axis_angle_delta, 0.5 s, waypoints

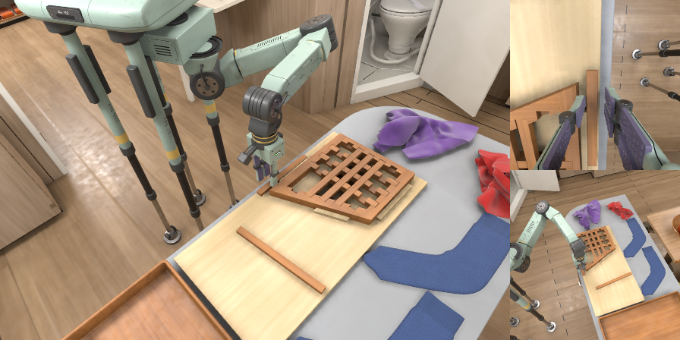R 521 -224 51, 0 0 -100, -92 39 0, 28. Camera 783 -760 735, -33 59 -74, 91 41 -9

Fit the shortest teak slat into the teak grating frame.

position: 0.0 0.0 -1.5
